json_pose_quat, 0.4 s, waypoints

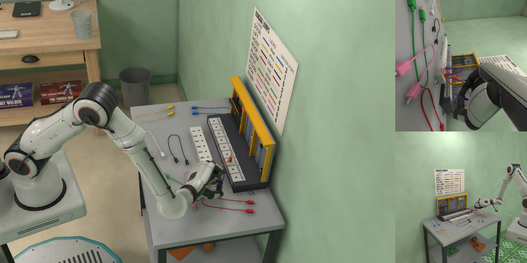R 667 -200 879, 82 -9 -57, 36 85 38, 0, tips 25 51 154, 26 79 157, 9 64 89, -14 61 79, -31 59 72. Base. Camera 66 -1074 2033, 37 66 -65, 89 -45 4
{"arm": {"position": [0.667, -0.200, 0.879], "rotation": [0.458, 0.258, 0.846, 0.084], "gripper": 0.000, "thumb": [0.025, 0.051, 0.154], "index": [0.026, 0.079, 0.157], "middle": [0.009, 0.064, 0.089], "ring": [-0.014, 0.061, 0.079], "little": [-0.031, 0.059, 0.072]}, "base": [0.000, 0.000, 0.000]}

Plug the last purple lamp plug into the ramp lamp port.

{"arm": {"position": [0.703, -0.190, 0.893], "rotation": [0.499, 0.335, 0.799, -0.024], "thumb": [0.027, 0.065, 0.148], "index": [0.029, 0.064, 0.148], "ring": [-0.015, 0.061, 0.079], "little": [-0.030, 0.059, 0.073]}}
